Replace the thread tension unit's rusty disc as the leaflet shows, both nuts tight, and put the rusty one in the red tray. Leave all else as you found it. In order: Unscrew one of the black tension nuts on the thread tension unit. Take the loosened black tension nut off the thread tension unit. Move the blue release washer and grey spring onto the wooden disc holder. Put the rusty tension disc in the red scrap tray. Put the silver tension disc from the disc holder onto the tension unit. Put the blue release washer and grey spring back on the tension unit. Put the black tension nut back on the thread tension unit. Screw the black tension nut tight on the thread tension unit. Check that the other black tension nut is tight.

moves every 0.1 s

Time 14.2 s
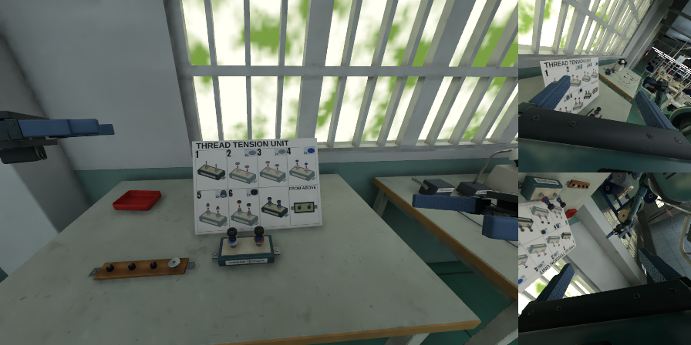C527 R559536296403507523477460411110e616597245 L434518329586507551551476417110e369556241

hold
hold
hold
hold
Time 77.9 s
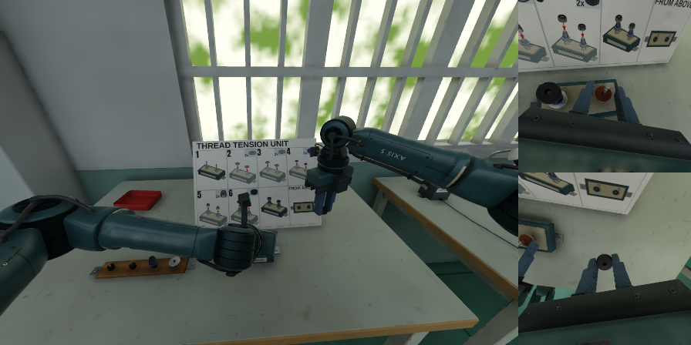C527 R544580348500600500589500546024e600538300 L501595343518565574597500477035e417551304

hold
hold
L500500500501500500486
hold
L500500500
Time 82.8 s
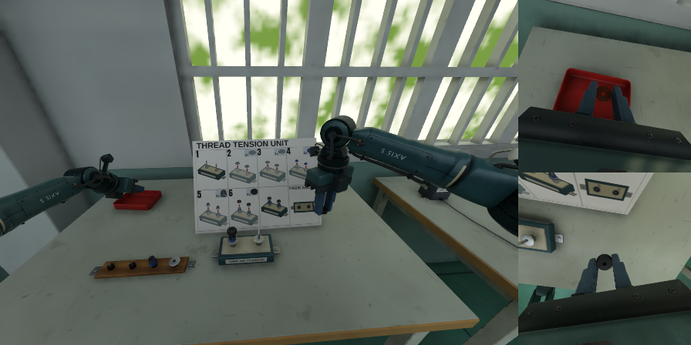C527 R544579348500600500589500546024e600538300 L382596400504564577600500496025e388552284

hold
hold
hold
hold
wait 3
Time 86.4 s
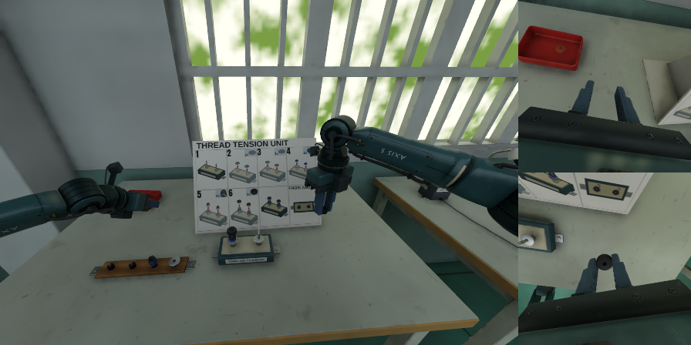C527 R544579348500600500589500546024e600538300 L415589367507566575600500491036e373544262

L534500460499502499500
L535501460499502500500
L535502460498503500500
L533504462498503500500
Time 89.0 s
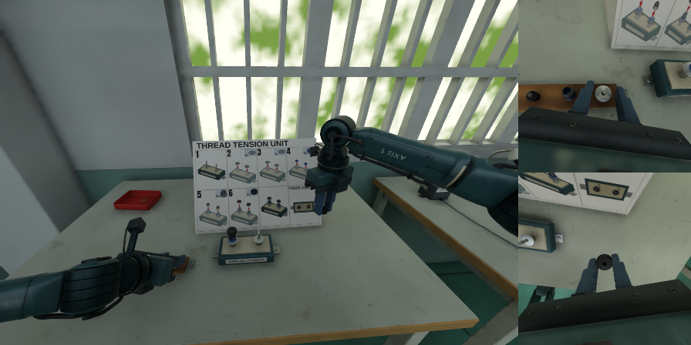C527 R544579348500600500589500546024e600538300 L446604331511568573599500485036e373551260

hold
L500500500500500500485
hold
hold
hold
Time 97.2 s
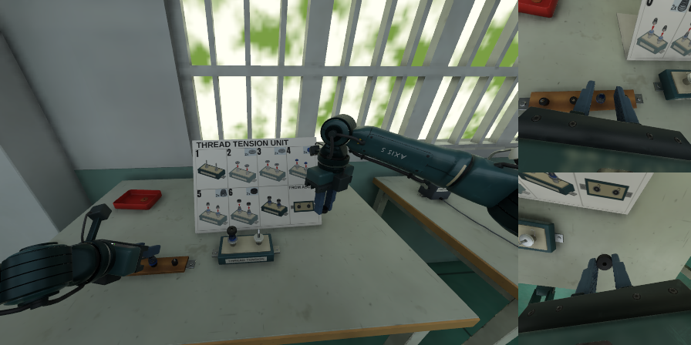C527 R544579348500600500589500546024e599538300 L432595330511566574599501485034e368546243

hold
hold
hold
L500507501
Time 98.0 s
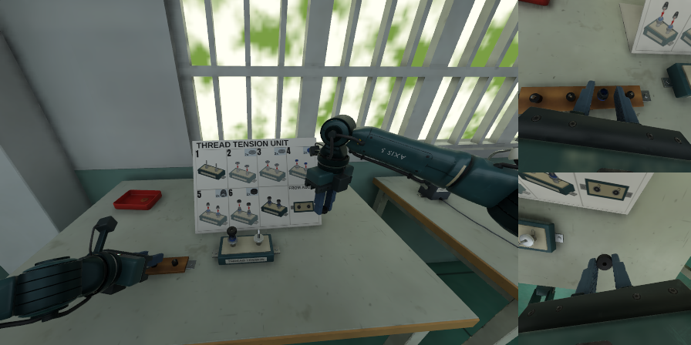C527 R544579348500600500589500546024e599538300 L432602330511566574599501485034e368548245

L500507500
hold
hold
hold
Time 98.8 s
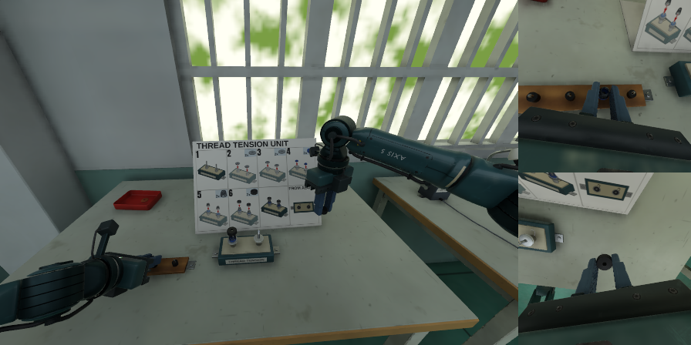C527 R544580348500600500589500546024e600538300 L432604330511566574599501485018e368548245

hold
L500500500500500500494
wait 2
L500492500
L501483500
L504472501
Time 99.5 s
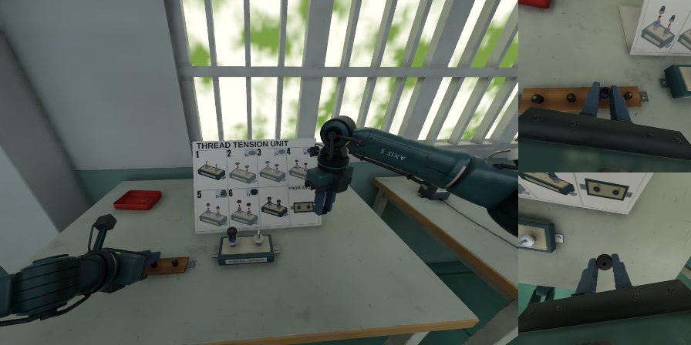C527 R544580348500600500589500546024e600538300 L433599330511566574599501485018e368547245

L510463503
L522461504
L534464507
Re500501500 L543473509500501500500e517489551
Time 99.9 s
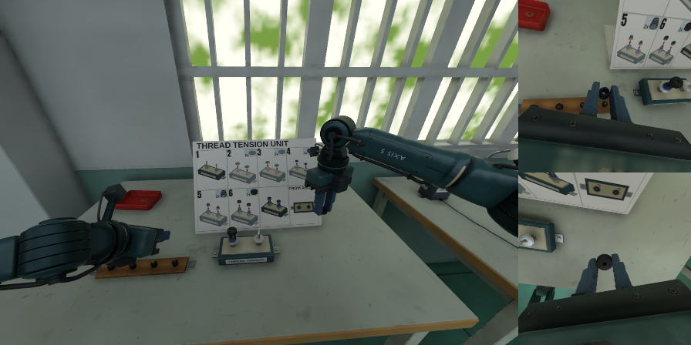C527 R544580348500600500589500546024e600538300 L444583332511567574599501485018e370545254

L549482509500502499500e525488556
L552489509500503499500e532490556
L553494510
L553498510500502500500
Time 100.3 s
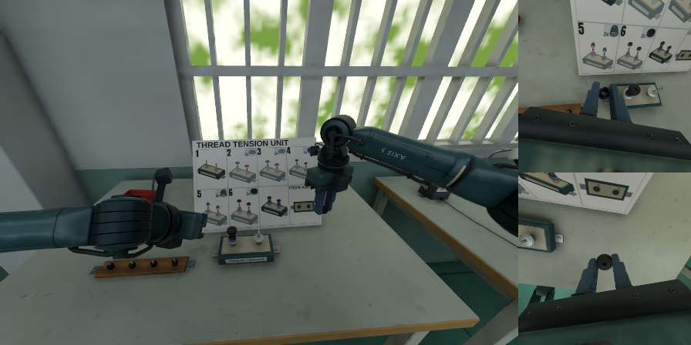C527 R544579348500600500589500546024e599538300 L467578337514567573598500482018e383540279

L553500509500503500500
L551501508
L548502508500502499500e542497531
L539503506500502499500
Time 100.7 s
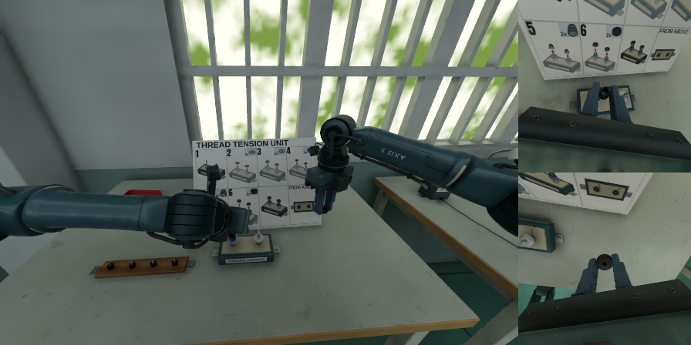C527 R544579348500600500589500546024e599538300 L489579341516567572598500478018e403539297

L530504505501502500500
L525505504
L522507504
L516510503
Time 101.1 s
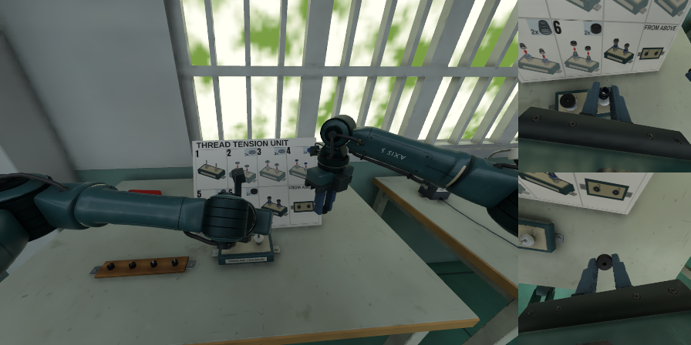C527 R544579348500600500589500546024e599538300 L499581343517566573597500477018e414541303

L510511502
L505508501
hold
hold
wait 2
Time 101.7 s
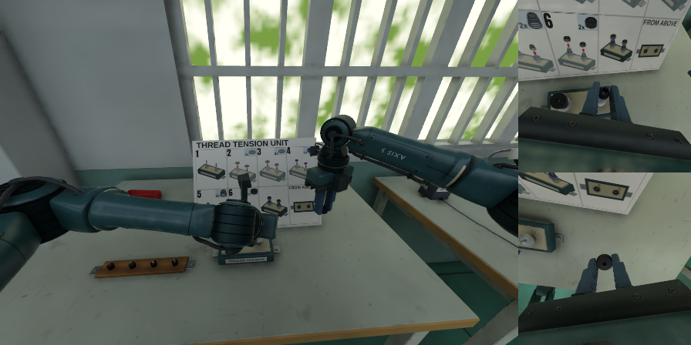C527 R544579348500600500589500546024e599538300 L501584343517566573597500477018e417543304

hold
L499499500
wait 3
L500501500
L500504500499500500500
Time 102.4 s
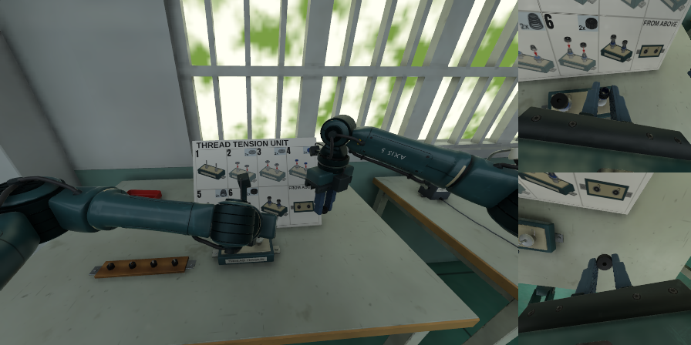C527 R544579348500600500589500546024e599538300 L501584343517566573597500477018e417543304

L501506499
L501506499
L500505500
L500505500
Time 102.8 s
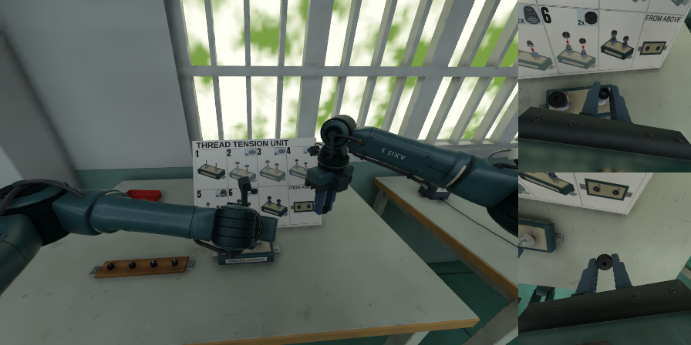C527 R544579348500600500589500546024e599538300 L501586343517567572597500477018e417544304

L500506500
L500506500
L500505500
L500505500
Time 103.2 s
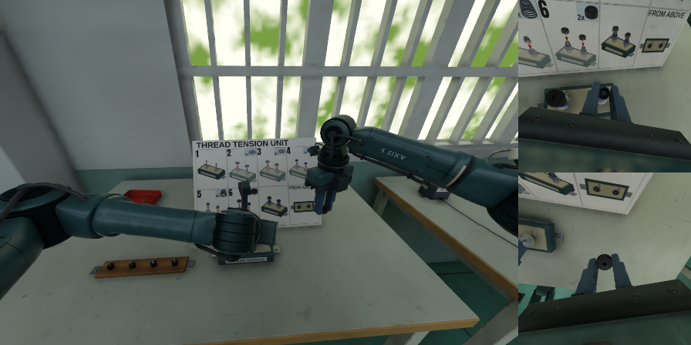C527 R544579348500600500589500546024e599538300 L501589343517567572597500477018e417546304

L500506500
L500506500
L500506500
L500505500e500500500
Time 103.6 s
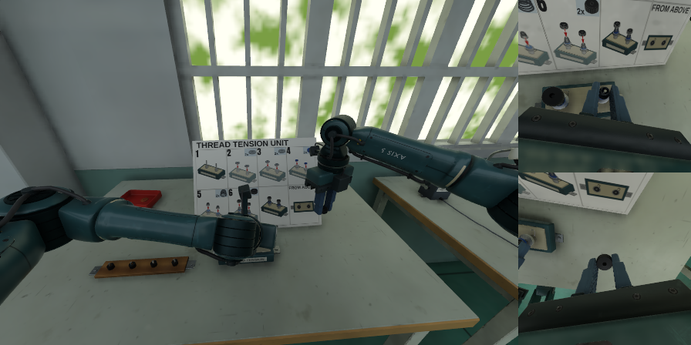C527 R544579348500600500589500546024e599538300 L501591343517567572597500477018e417547304

L500505500e500500500
L500505500e500502500
L500505500e500503500
Le500501500
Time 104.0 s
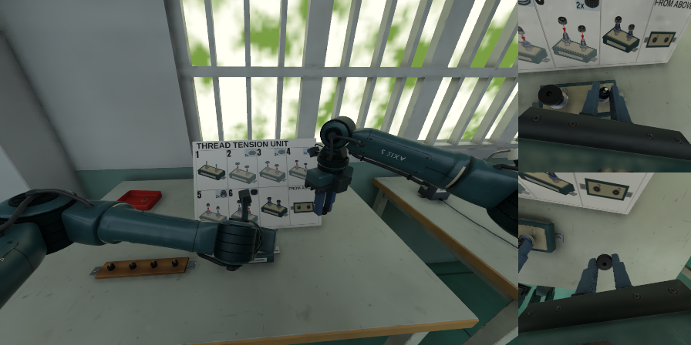C527 R544580348500600500589500546024e600539300 L501594343517567572597500477018e417549304

hold
hold
hold
L500500500500500500514
hold
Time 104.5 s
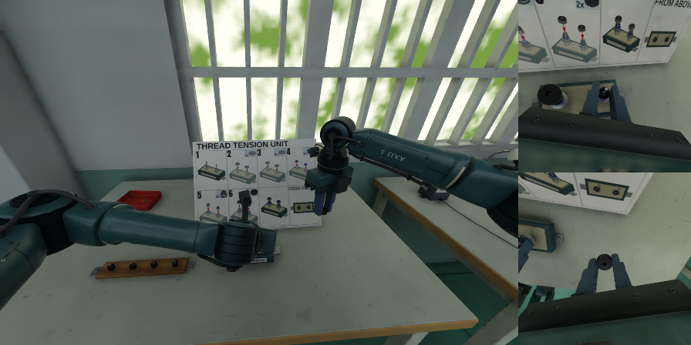C527 R544580348500600500589500546024e600539300 L501595343517567572597500477020e417549304

hold
hold
L500495500
L500487500
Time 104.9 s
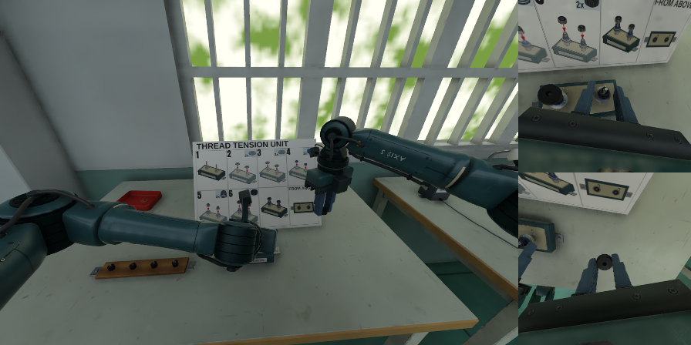C527 R544580348500600500589500546024e600539300 L501594343517567572597500477032e417548304

L497478500
L493471499
L482473497e482482492
L466480495500499500500
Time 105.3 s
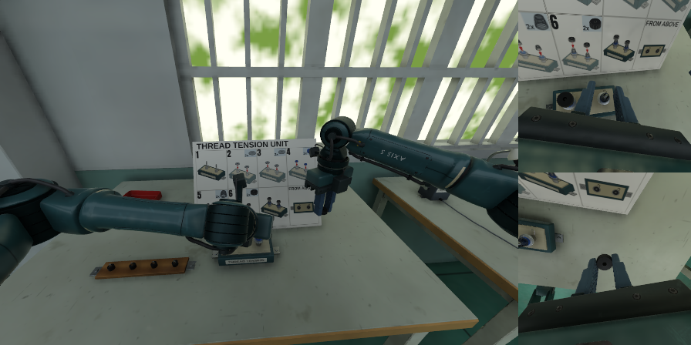C527 R544580348500600500589500546024e600539300 L497583342517567572597500477032e413542302

R495499499500499500500 L456490493500498500500
R487499498500496500500 L452497492500498500500
R475500496500493500500 L452501492499498500500
R463501494500490500500 L451503492499498501500e458501464
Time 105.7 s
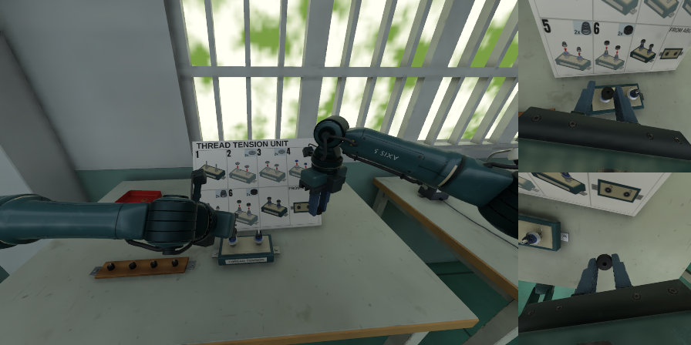C527 R538579347500600500586500551024e596538302 L477580338515567573598499480032e394541290

R456501493500487500500 L451504492500498501500e459499459
R453500493500486500500 L452503493500498500500
R454501492500486500500 L452503492499498500500
R458502493500485501500 L452503492499498500500
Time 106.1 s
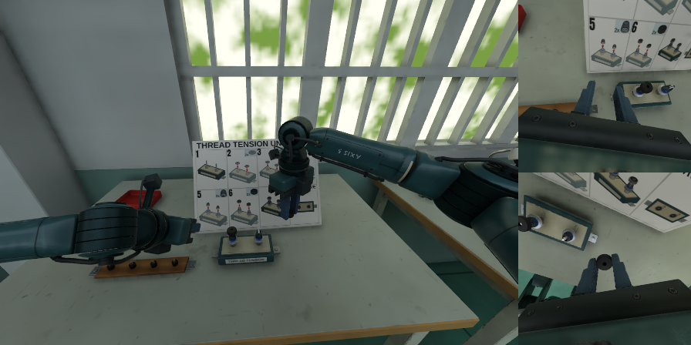C527 R518580344501600500573500568024e582538308 L455581335513567573598500483032e377542270

R465503494500486501500 L453504492
R474503496500489500500 L455503492500499500500
R479505497500493500500 L461502493500498500500
R480508497 L473502496
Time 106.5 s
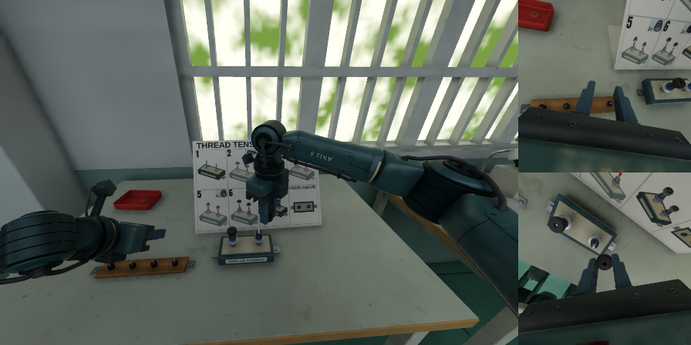C527 R505581342500600500561500579024e572538311 L436582331512567573599499485032e369544247

R484511498 L485502498
R491514499 L493501500
R496511499
R499505499
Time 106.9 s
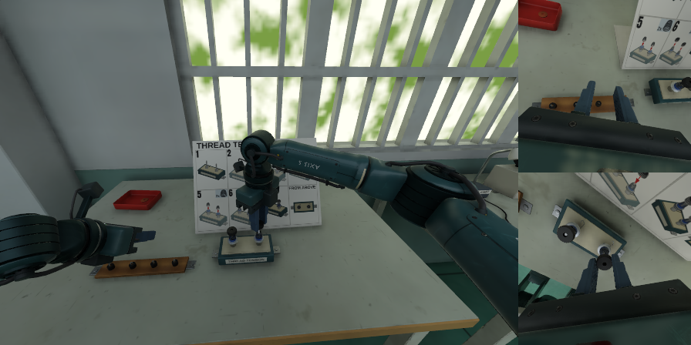C527 R500586341500600500561500579024e569541311 L432583331511568573599500485032e368544243

hold
R500500500
hold
R500501500
R500503501
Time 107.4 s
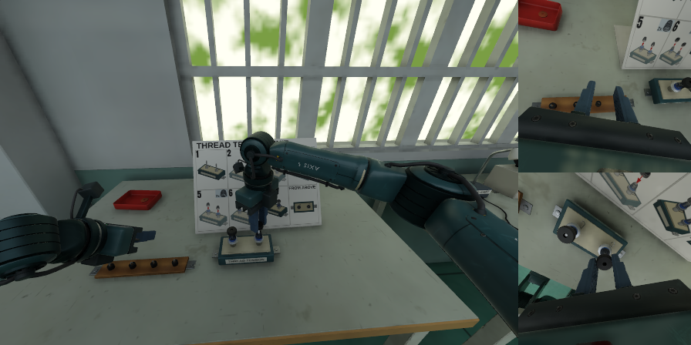C527 R500587341500600500561500579024e569541311 L432583331511568573599500485032e368544243

R500505501
R500505500
R500504500
R500503500
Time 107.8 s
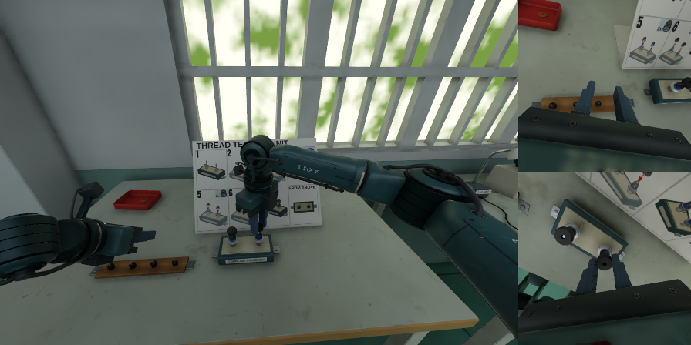C527 R500589341500600500561500579024e569542311 L432583331511568573599500485032e368544243

R500503500 L500500500
R500503500
hold
R500503501
L500500500
R500500500
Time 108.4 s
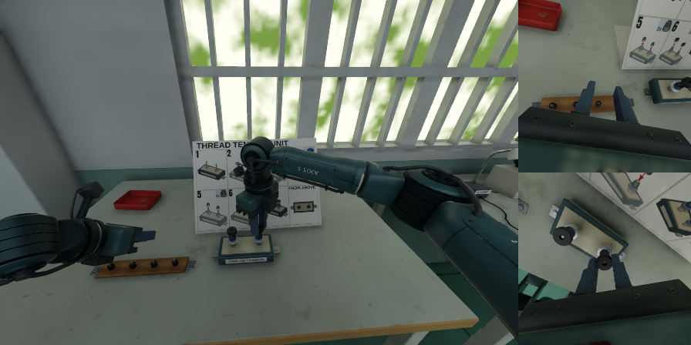C527 R500589341500600500561500579024e569542311 L432583331511568573599500485032e368544243

hold
hold
hold
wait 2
R500500500501512500500
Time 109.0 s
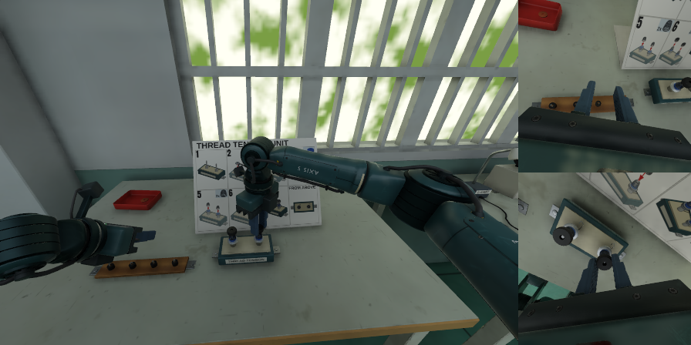C527 R500589341500600500561500579024e569542311 L432583331511568573599500485032e368544243

R500500500501527500500
R500500500501540500500
R500500500501549500500
R500500500501553500500
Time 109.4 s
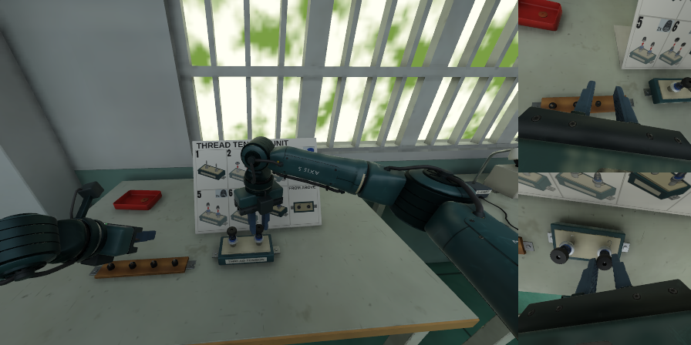C527 R500589341500600500594500534024e569542311 L432583331511568573599500485032e368544243

R500500500501555500500
R500500500500555500500
R500500500500555500500
R500500500500555500500
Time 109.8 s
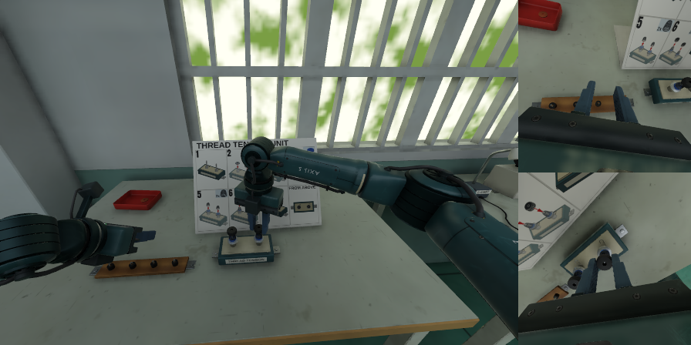C527 R500589341500600500588500453024e569542311 L432583331511568573599500485032e368544243

R500500500500554500500
R500500500500554500500
R500500500500555500500
R500500500500555500500
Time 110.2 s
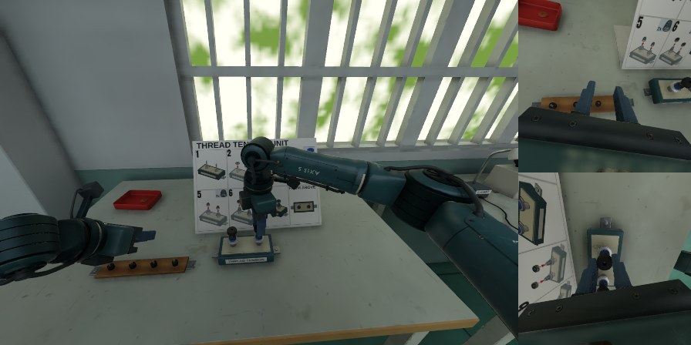C527 R500589341500600500525500403024e569542311 L432583331511568573599500485032e368544243

R500501500500555500500
R500501500500555500500
R500501500500555500500
R500501500500555500500
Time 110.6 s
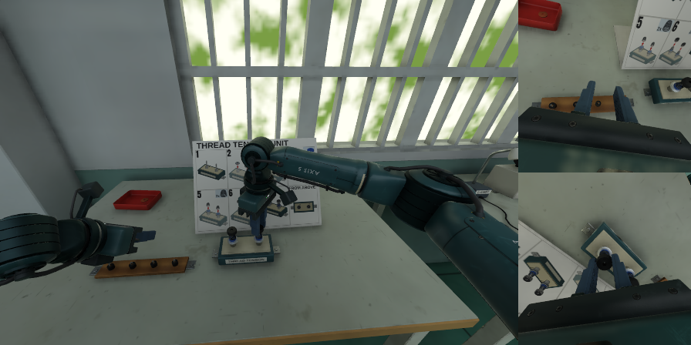C527 R500590341500600500445500417024e569542311 L432583331511568573599500485032e368544243

R500501500500554500500
R500501500500554500500
R500501500500555499500
R500501500500555499500
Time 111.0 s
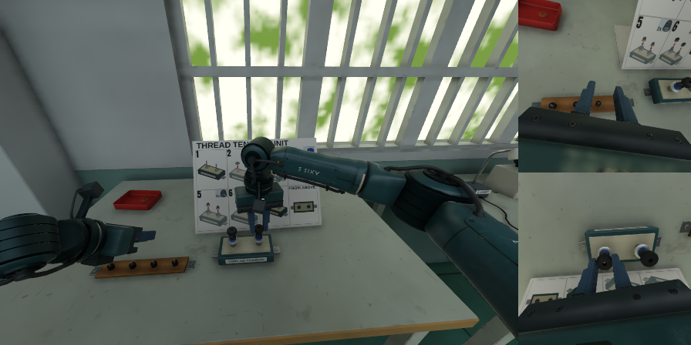C527 R500590341500600500401500485024e569542311 L432583331511568573599500485032e368544243

R500501500500555500500
R500501500500555500500
R500501500500554499500
R500501500500554499500
